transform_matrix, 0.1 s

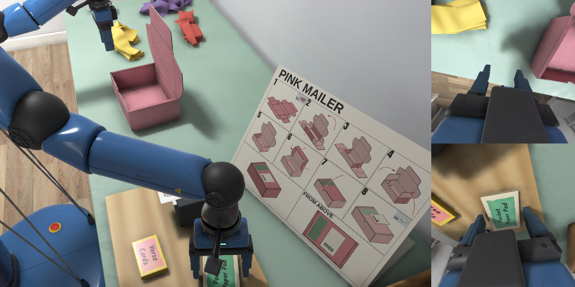R 475 -585 40, -5 -10 -99, 92 -38 -1, 85. L 461 270 122, 0 0 -100, 0 -100 0, 55. Base. Camera 316 -913 713, 30 67 -68, 91 -42 0
right matrix: 0.382 0.923 -0.046 0.475 0.918 -0.385 -0.097 -0.585 -0.108 -0.005 -0.994 0.040; gripper: 0.085
left matrix: 1.000 -0.003 -0.001 0.461 -0.003 -1.000 0.003 0.270 -0.001 -0.003 -1.000 0.122; gripper: 0.055
base: 0.000 0.000 0.000

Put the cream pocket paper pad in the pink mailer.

right matrix: 0.379 0.924 -0.046 0.474 0.919 -0.382 -0.101 -0.587 -0.111 -0.004 -0.994 0.029
left matrix: 1.000 -0.003 -0.002 0.461 -0.003 -1.000 0.004 0.270 -0.002 -0.004 -1.000 0.122
